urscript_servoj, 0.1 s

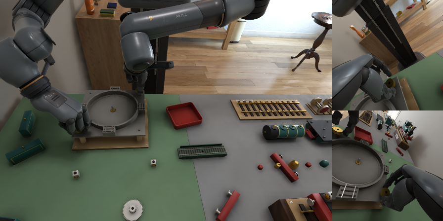R joints 12 49 -13 106 73 -72 -37, 537 -269 78, 0 -1 -100, 50 87 -1, 9, tips 17 28 123, 25 62 125, 6 45 64, -14 43 56. L joints 77 21 -83 91 116 -80 -97, 372 -86 81, 0 -2 -100, 100 8 0, 17, tips 17 -23 123, 26 -70 125, 6 -44 75, -13 -40 66. Torso joints 687. Base. Camera 903 -113 510, -68 18 -71, 17 98 9
servoj([0.2054, 0.8499, -0.2238, 1.8465, 1.2707, -1.2487, -0.6502]) # right
rq_move(231) # right
set_thumb([0.017, 0.028, 0.123]) # right
set_index([0.025, 0.062, 0.125]) # right
set_middle([0.006, 0.045, 0.064]) # right
set_ring([-0.014, 0.043, 0.056]) # right
servoj([1.3461, 0.3732, -1.4516, 1.5937, 2.0260, -1.4020, -1.6960]) # left
rq_move(209) # left
set_thumb([0.017, -0.023, 0.123]) # left
set_index([0.026, -0.070, 0.125]) # left
set_middle([0.006, -0.044, 0.075]) # left
set_ring([-0.013, -0.040, 0.066]) # left
set_torso([0.687])
set_base([0.000, 0.000, 0.0000])

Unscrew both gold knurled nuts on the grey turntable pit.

servoj([0.3977, 0.8528, -0.3020, 1.6361, 1.5198, -1.4772, -1.1246]) # right
rq_move(255) # right
set_thumb([0.019, 0.042, 0.119]) # right
set_index([0.024, 0.049, 0.120]) # right
set_ring([-0.013, 0.042, 0.057]) # right
servoj([1.4228, 0.2238, -1.5083, 1.4833, 2.0060, -1.6145, -2.0540]) # left
rq_move(213) # left
set_thumb([0.017, -0.025, 0.123]) # left
set_index([0.026, -0.066, 0.125]) # left
set_ring([-0.013, -0.041, 0.066]) # left
set_base([0.000, 0.000, -0.0003])
